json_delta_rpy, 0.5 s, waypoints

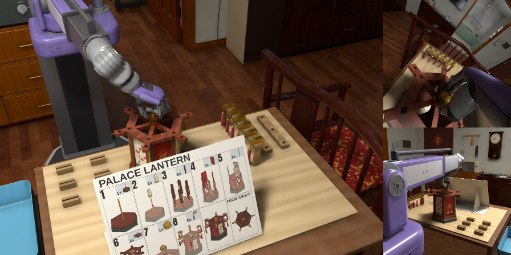R 712 178 1035, 0 0 -100, 25 97 0, 25, tips 15 26 121, 23 66 122, 6 66 122, -8 31 77, -18 32 69. Base. Camera 1679 -77 1803, -72 28 -64, 37 93 -1

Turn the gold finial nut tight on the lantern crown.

{"arm": {"position": {"x": 1.0, "y": 1.0, "z": 0.0}, "rotation": {"roll": -0.2, "pitch": 0.0, "yaw": -57.3}, "grip": 0.09, "thumb": {"thumb_x": 1.2, "thumb_y": 11.2, "thumb_z": -2.7}, "index": {"index_x": -1.0, "index_y": -3.6, "index_z": -0.6}, "middle": {"middle_x": 0.1, "middle_y": -6.2, "middle_z": -1.7}, "ring": {"ring_x": 0.1, "ring_y": -1.8, "ring_z": -6.4}, "little": {"little_x": 2.2, "little_y": -2.1, "little_z": -8.2}}, "base": {"forward": 0.0, "left": -0.1, "turn_left": 0.0}}
